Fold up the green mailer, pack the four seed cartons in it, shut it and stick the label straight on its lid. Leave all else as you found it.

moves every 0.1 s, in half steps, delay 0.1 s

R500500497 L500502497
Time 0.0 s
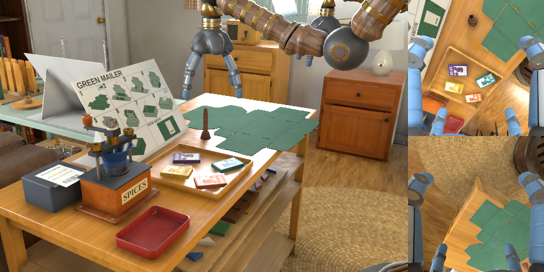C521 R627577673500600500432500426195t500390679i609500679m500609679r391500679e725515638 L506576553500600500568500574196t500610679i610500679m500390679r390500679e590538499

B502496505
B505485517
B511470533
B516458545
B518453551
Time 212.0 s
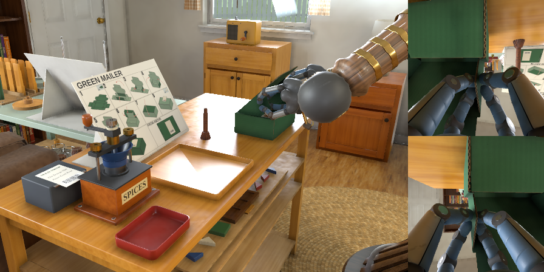C521 R580600632414538533449434444007t500481676i508498678m497508677r482495676e720563676 L555601589430538560475566429007t500519676i507503677m496493676r481505675e565556452

Rt500499500
Rt500498500i502500499m500501499r498500500
Rt500497500i502500499m500502499r497501500
Rt500496500i503500499m501503499r496501500
Rt500496500r496501500
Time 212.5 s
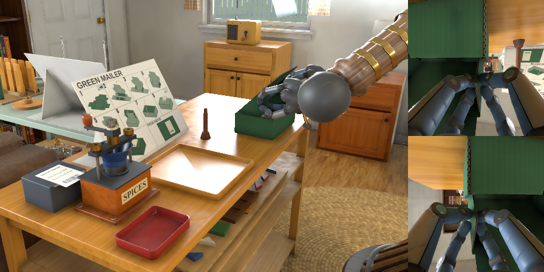C521 R580601632414539533449435444014t500477677i511498677m496511677r479495676e720563676 L555600589430538560475566429007t500519676i507502677m496493677r481505675e565556452

Ri502500500
hold
R505502497
R527496487 Lr509491495
R550490479e526492503
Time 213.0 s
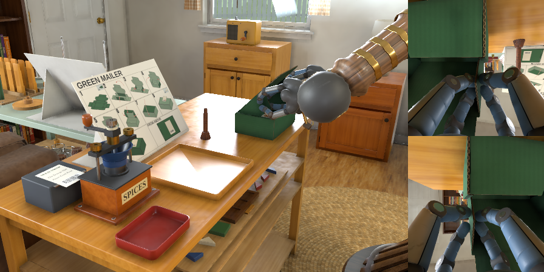C521 R582601631414539533449435444019t500474677i513498677m497512677r476495676e722563676 L555600589430538560475566429007t500519676i507502677m496493677r481504675e565556452

R562482491498500490500t500501499r501500500
R562474510494500478500r502500500
R557466533492500469500t500501501i506501501m501506501r501502501
R551462547488500461500t500500502i511501501m502511501r500503502 Lt501491494r509493496
R539458546487500459500t500501502m502511501
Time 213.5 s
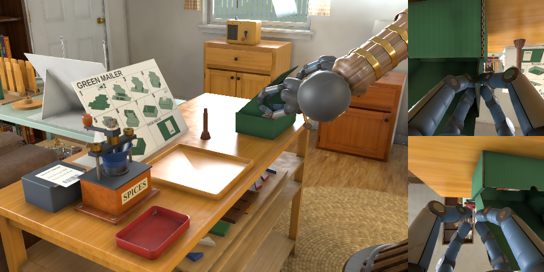C521 R598594636424558530436444447022t500475677i517499678m498517677r477497677e728546685 L555600589430538561474566429007t500519676i507502677m497493677r481503675e565556452

R526452536488500461500i508501501m502508501r499502501
R516446530489500463500m501504501r499502501e457386545
R497434512487500464500t500500501m501502501e437406534
R477422498486500467500e417446517
R460416486485502467500e397452511
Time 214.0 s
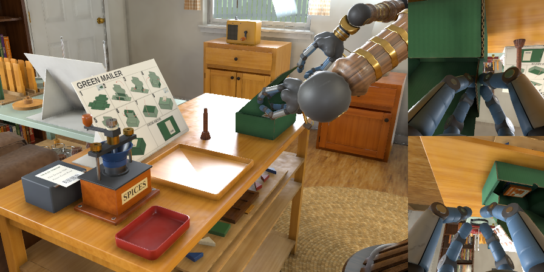C521 R601578642448583521421462453029t500476679i525500679m500524678r475500679e716522695 L555600589430538561474566429007t500519676i507502677m497493677r482503675e565556452

R451416477484504466500e378434509
R439428465485504467500e361434495
R429452454485506469500e357432483
R425476445487510473500e358444470
R424490443489512476500e368468460
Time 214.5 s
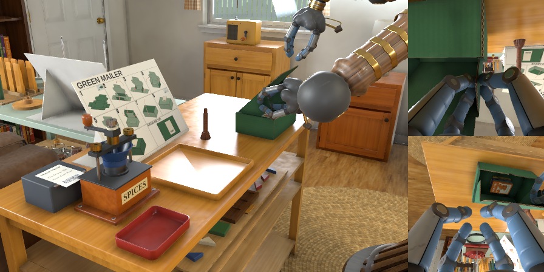C521 R585564632475596510410481462029t500476679i525500679m500525679r475500679e681506693 L555600589430538561474566429007t500519676i507502677m497492677r482503675e565556452

R425500440488512479500e377492450
R424502443490512478500e386498446 Lt501491495r508494496
R427502444490510478500e392500440
R427502444490510478500e399496437
R447502459493508486500
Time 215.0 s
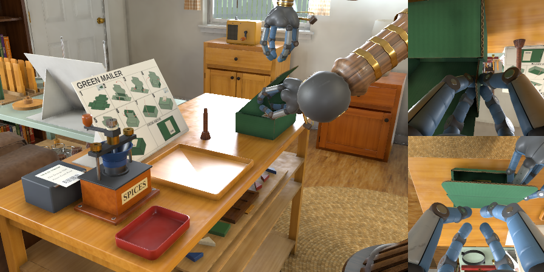C521 R565564616498600502404498473029t500476679i525500679m500525679r475500679e650504677 L555601589430538561474566429007t500519676i507502677m497492677r482503675e565556452

R477500480496504495500 Lt501490495
Lt501490495r507495497
L503506501497500499500t501490495
Lt501491494
Lt501491494
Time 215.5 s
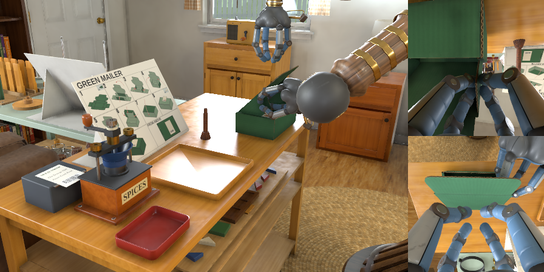C521 R562564613500600500403500475029t500476679i525500679m500525679r475500679e646504675 L555601589430538560474565429007t500518676i507502677m497492677r482503675e565556452

R500502500 L500506500t501491494
R502502504 Lt501491494
Lt501490494
Lt501490494
Lt501490494
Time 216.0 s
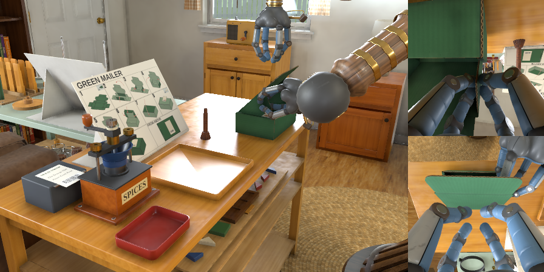C521 R562564614500600500403500475029t500476679i525500679m500525679r475500679e646504675 L555601589430538560474566429007t500518676i507502677m497492677r482503675e565556452

Lt501490494
R502504499t500497500i503500500m500503500r497500500 Lt501490494r507496497
R500512500t500491500i509500500m500509500r491500500 Lt502490494
R499520503t500486500i514500500m500514500r486500500 Lt502490494
R497524504t500483499i517500500m500518500r483500500 Lt502490494r506496497
R497524504t500482500i519500501m500519501r481500501 Lt502490494
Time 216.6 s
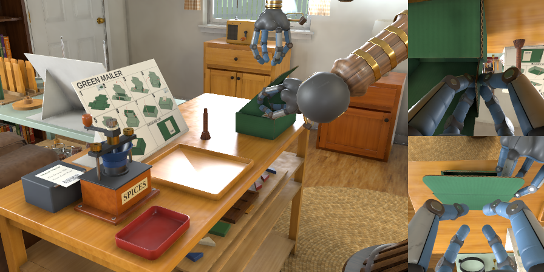C521 R562567614500600500403500475055t500462679i537500678m500537678r463500678e646506674 L555601589430538560474566429007t500519676i507502677m497492677r482503675e565556452

R498524501t500483500i518500501m500518501r482500501 Lt502490494
R500522500i513500500m500512500 Lt502490494
R507518497r493500500 Lt502490494
R513514494 Lt502490494
Lt502490494
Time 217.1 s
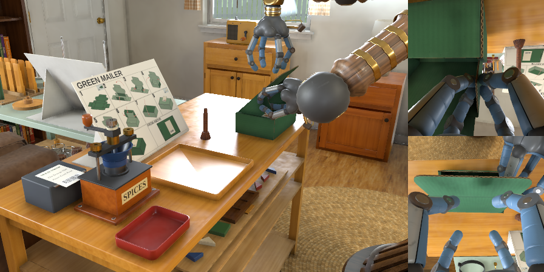C521 R562572614500600500403500475089t500445679i555500679m500554679r445500679e647509674 L555601589430538560474566429007t500519676i507502677m497492677r482503675e565556452

R504504500 Lt502490494
Lt502490494
Lt502490494
L502500499500500500500t502490494
Lt502490494
Lt502490494r505497498
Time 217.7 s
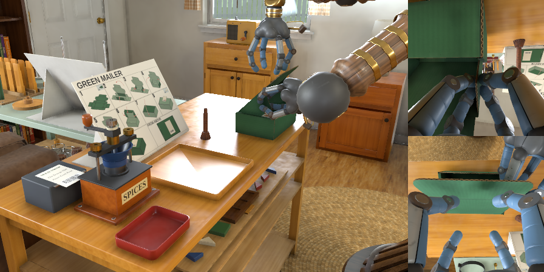C521 R562573614500600500403500475089t500445679i555500679m500554679r445500679e647510675 L555600589430538561474566429007t500519676i507502677m497492677r482503675e565556452

L502504499t502490494
L502500499500500500500t502490494
Lt502490494
Lt502490494
Lm502517488
Lt500491495i485499490m502515490
Lt500496498i494501496m500506496r502499499
Lt500501500i502502500m498498500r499500500
Li503502500m498497500
Lt500502500i503502500m498497500r498500500
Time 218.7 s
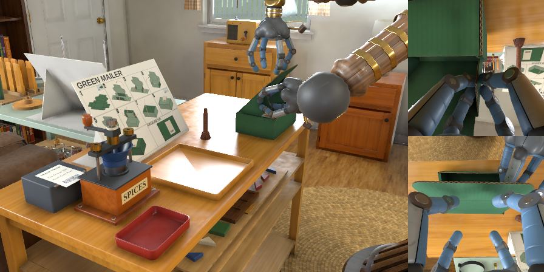C521 R562573614500600500403500475089t500445679i555500679m500554679r445500679e647509675 L555600589430538561474566429011t500520676i510502678m496490677r481503676e565556452

Lt500502500i503502500m498497500r497500500
Lt500503500i503501500m499497500r496500500
Lt500503500m500498500
Lr499500500
L519500489499500498500i500499500m501500500r502500500
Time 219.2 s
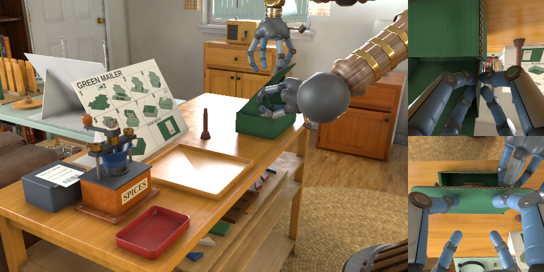C521 R562573614500600500403500475089t500445679i555500679m500554679r445500679e647509675 L555600589430538561474566429018t500524676i513503678m495486677r477503676e565556452

L542498471t500501502i506498501m502493501r501498502
L541488452492500493500t500501502i511498501m503489501r499498502
L523474436484498485500i511498501m503490501r498498502
L502466428475498476500t500500501e490450447
L484462428469500472500m502497501r498499501e506464438
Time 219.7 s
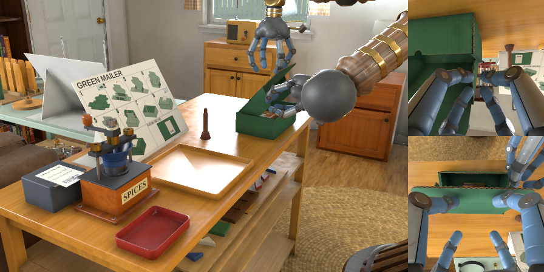C521 R562573614500600500403500475089t500445679i555500679m500554679r445500679e647509675 L561596575435552555482560422029t500525678i523501678m499476678r477501678e565551442

L472462436467504472500e515478442
L461466450466510474500e502470462
R504502498 L452468465465518477500e489460481
R516516492 L441476488464528480500e470442501
R530532484 L432482506464538484500e449412519
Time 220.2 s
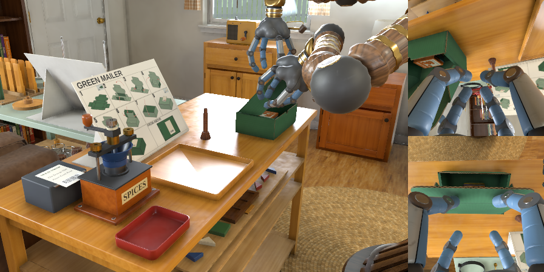C521 R563574613500600500403500475089t500446679i555500679m500554679r445500679e647510675 L551588563456580541481536409030t500525678i525501679m500475679r476500678e564541433

R535540481 L428484516465544488500
R533540482 L429484523467544487500
R534542484t500499500 L432488525470544488500
R533544485 L435492531471546490500
R529544486 L442500545473548490500
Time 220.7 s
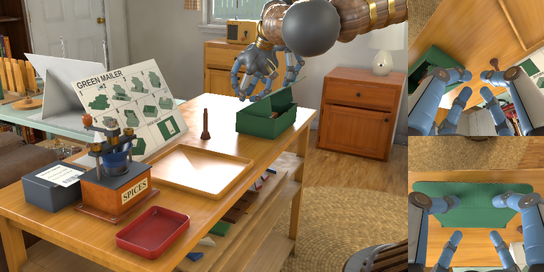C521 R572585608500600500403500475089t500446679i555500679m500554679r445500679e651518676 L532586569481595526446512417030t500525678i525501679m500475679r476500678e550515446

R527548487e506520499 L451510561480550490500
R522550490e505522497 L467524575488546493500
R520550491e507528497 L480532585497542495500
R518550491 L493538588503540496500
R516548492 L497538588505540497500
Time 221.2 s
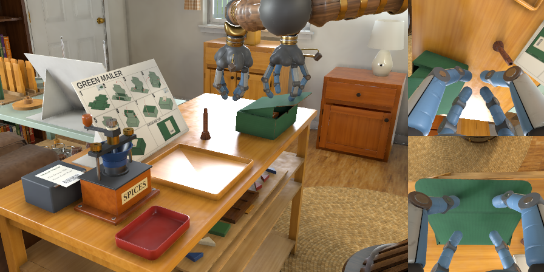C521 R577598605500600500403500475089t500445679i555500678m500554679r445500679e654524676 L523592589499598521417511445030t500525678i525501679m500475679r476500678e545514472

R513542494t500499501i500500501 L498540589505538497500
R510538498 L495540588505538497500e507528599
R506536499 L497542588505538497500e512526605
R505534497501500502500 L499542587505536497500e519526606
R505522497t500501499i500499500 L508544578504526498500e525528594
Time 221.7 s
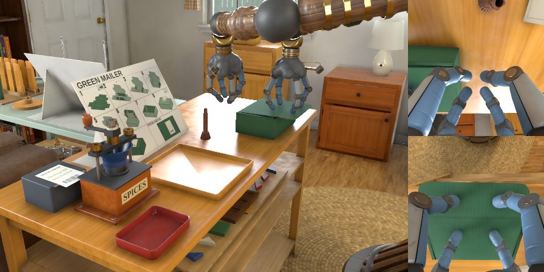C521 R579608604500600500403500475090t500444680i555500679m500554679r445500679e655530675 L522602614512596523404517479030t500525678i525501679m500475679r476500678e547521499

L519546564503516501500e524528579
L526546550504508503500e520526561
L530546541
Ri500499500 L535546537501500502500
L532542536
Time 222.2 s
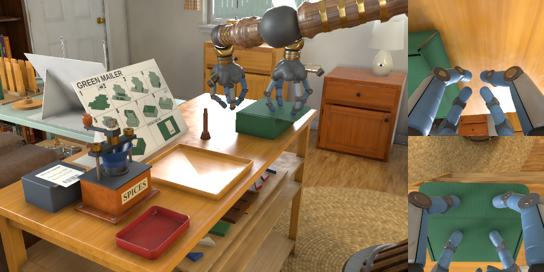C521 R579608604499600501403499475090t500445679i555501679m500555679r445500679e655530675 L529614628514596524402518487030t500525678i525501679m500475679r476500678e553527514

L521526521
Rm500500501 L507510506
Ri500498500
hold
R504508498 Lt500503500i503499500m500497500r496500500
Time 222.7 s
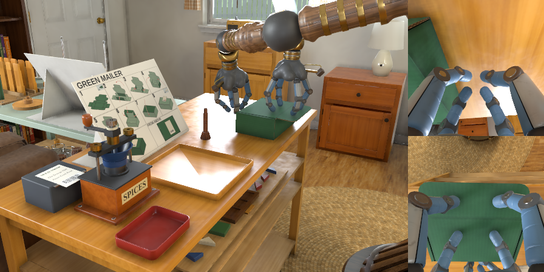C521 R579608604498600500403499475089t500445679i555500679m500554679r445500679e655530675 L531618631514596524402517487030t500525678i525501679m500475679r476500678e554529517

R512512497500504500500m500501500 L504500500t500509500i509499500m500491500r491500500
R519516493504506503500 L508500503500502500500t500514500i514500500m500486500r486500500
R521520492510504513500r501498501 L510500502500504500500t500517500i518500500m500482500r483500500
R518524491516502524500r502495501e509504505 L510500502
R516526492517500527500m500497501 L510500502500502500500m500492500
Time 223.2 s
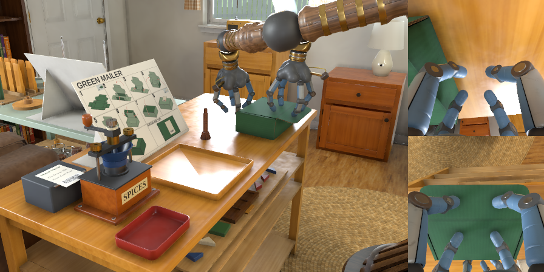C521 R581609603486599508403488477092t500446678i554501678m500557679r444504679e658531676 L533617632514596523402518489065t500543679i542500678m500458679r459500678e554529518

R514526496519500526500m500497500r502494501 L508500503500504500500
R510526498520502528500t500499501m500497500r503493501
R506528499520502528500i502497502
R503526501520502528500i503496502m500497499r503493500 L502502499
R503522501521502530500
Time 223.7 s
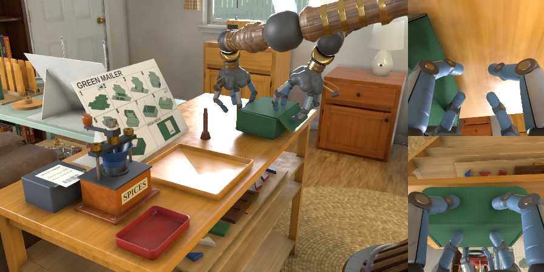C521 R582612603459588525410466473091t500445679i552501678m499555679r444501680e659534675 L534617633515596523402518490069t500545678i545500679m500456678r456500678e555530519

R503518501521502530500i505497502m501498500r504493499e489516485
R501516502520502528500i505498502m501500500e486514484
R497512504513502518500i505498503
R495508504t500499500i505498502m500501500r502499499 Lm502498501
R496496506495500489500r502500499 Lm502497501
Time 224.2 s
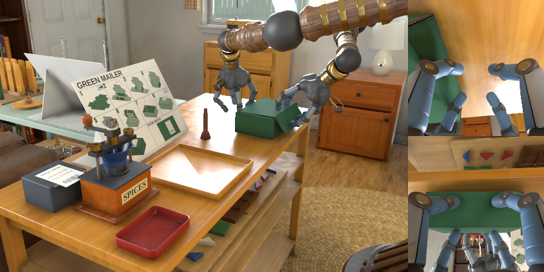C521 R582613603444576534417453469089t500446679i555498679m500554679r446495679e657537673 L534617633515596523402518490068t500545678i545500678m498457678r456500678e555529519

R500480504486500476500i504500502r502501499 Lm503497501
R501470502482502471500i503500501r500503500 Lm503497501
R503466496482502471500i500502500r498504500 Lm503497501
R506460495481500469500e498470510
R511454490481500469500i498502499e494466510 Lm503497501
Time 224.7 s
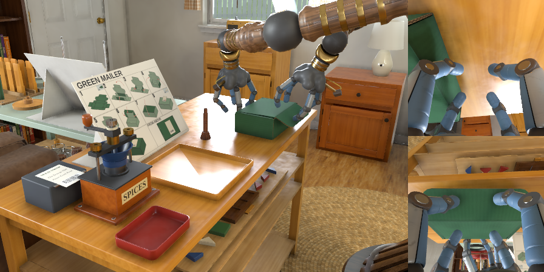C521 R583606603466592521407472475090t500445679i558499680m500554679r446499678e659531677 L534617633516596523402518490070t500545678i545500678m499455679r456500678e555529518

R528454480484500475500i497501499e494472505
R546462467489500481500
R564486457
R578512450501500502500
R583526447506500508500e496530486
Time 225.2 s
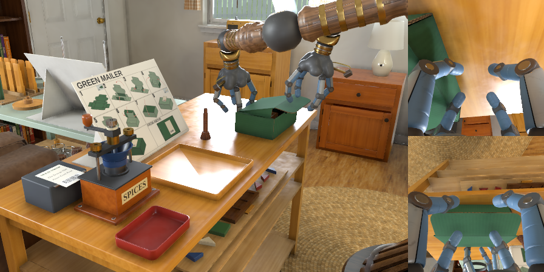C521 R597600594478597513405482477090t500445679i556500679m500554679r445499678e659531677 L534617633516596523402518490071t500545678i545500678m500454679r456500678e555529518

R578532450506500508500e488528479
R552544464506500508500
R525554482506500508500 Lm502499499
R508538494
R504514498 Lm502500499
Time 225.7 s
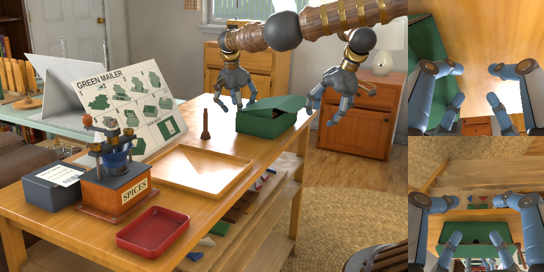C521 R609611586471594518406476475090t500445679i556500679m500554679r445499678e657538673 L534617632515596523402518490071t500545678i545500678m501454679r456500678e555530518

Lm501500500
hold
Lm500501500
hold
R501502497
Lm500500501
R501502497
hold
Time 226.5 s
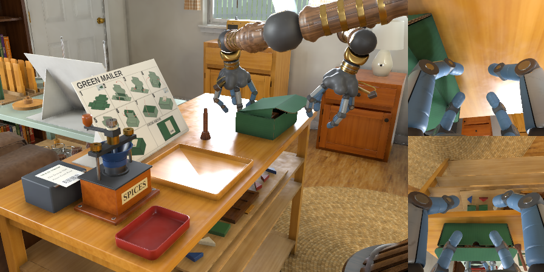C521 R609611586471594518406476475090t500445679i556500679m500554679r445499678e657539673 L534617633515596523402518490070t500545678i545500678m501455679r456500678e555530518

Lm499501500
hold
R496490500499500498500
R487472506495500494500
R480460509492502488500
R478456510491502486500
R478456510492500488500e499470512
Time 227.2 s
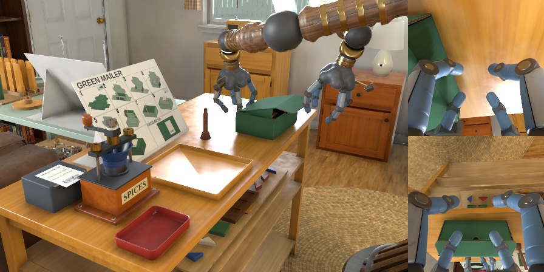C521 R606604587477596514405481477090t500445679i556500679m500554679r445499678e658535675 L534617633515596523402518490070t500545678i545500678m500455679r456500678e555530518

R481458511492500488500
R481458511494502487500
R478458510494502487500
R478456510492500488500
R480458509492500488500
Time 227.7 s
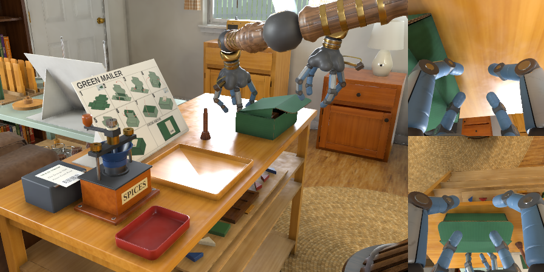C521 R600592591489599507403491479090t500445679i556500679m500554679r445499678e657528677 L534617633515596523402518490070t500545678i545500678m500455679r456500678e555529518

R482470509494502492500
R486492507
R492514506501500502500e503500501
R496526502504500503500e500502500
R501530497504500505500
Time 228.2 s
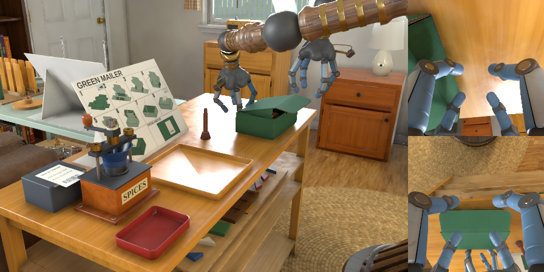C521 R596589593493600504402494479090t500445679i556500679m500554679r445499678e656527677 L534617633515596523402518490070t500545678i545500678m500455679r456500678e555529518

R503532496503500505500
R502530499503500505500
R498530501
R495530503
R493530503501500502500
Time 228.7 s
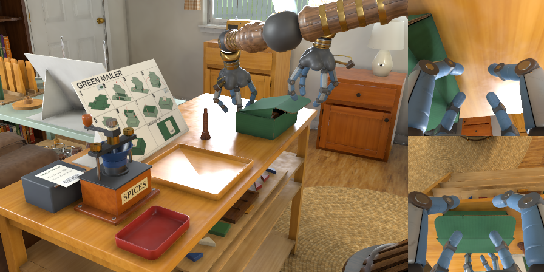C521 R596597593490599506403491479090t500445679i556500679m500554679r445499678e658531676 L534617633515596523402518490070t500545678i545500678m500455679r456500678e555530518

R489528505
R489526505501500502500
R486524509
R485524510e499500498
R485522510501500502500
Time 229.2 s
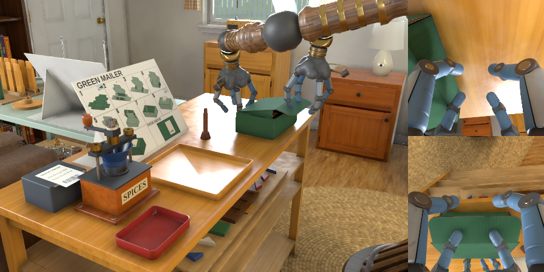C521 R592604596489599507403491479089t500445679i556500679m501554679r446499678e659533676 L534617633515596523402518490070t500545678i545500678m500455679r456500678e555529518

R483520510m499502501r499501501
R481518511503500501500
R479514512
R485510510501500502500
R493504503
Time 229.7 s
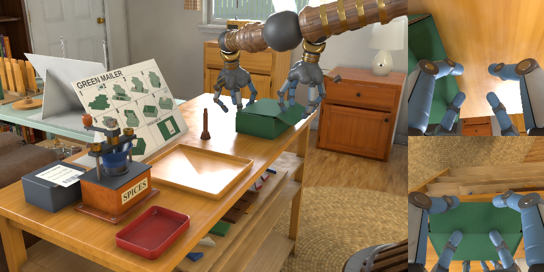C521 R587608599488599508403490479089t500445679i556500679m501554679r446499679e658534676 L534617633515596523402518490069t500545678i545500678m499456679r456500678e555529518

R508496494 Lm501499500
R529486482m498503500 Lm502498500
R542474471m500501500
R543462469499500498500e495488503
R538452473m500499500e490480502 Lm502498500
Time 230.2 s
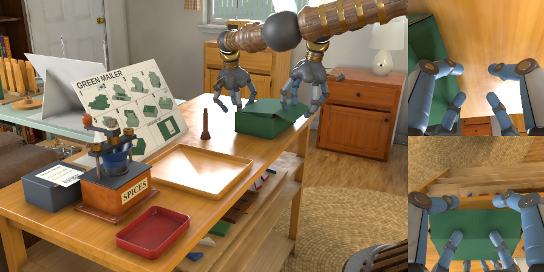C521 R593604595487599508403489479091t500445679i556500679m500556679r445500679e659533676 L534617633515596523402518490069t500545678i545500678m500456679r456500678e555529518

R534442477e490478502
R520432486500500500500e487470502 Lm501498500
R499424498504500503500e485462505
R476436514504500505500e486462504
R452462529e492464506
